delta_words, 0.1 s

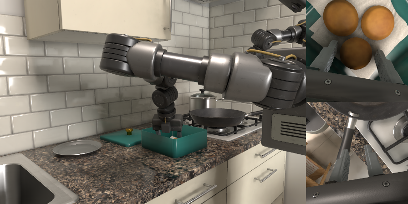R 504 148 1218, 0 100 0, -31 0 95, 28. L 60 291 949, 9 94 33, 97 0 -25, 69. Camera 324, 0 13 99, 100 2 0

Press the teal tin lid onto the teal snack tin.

R tipaway 0 L left 1 up 34 away 1 tipaway 0
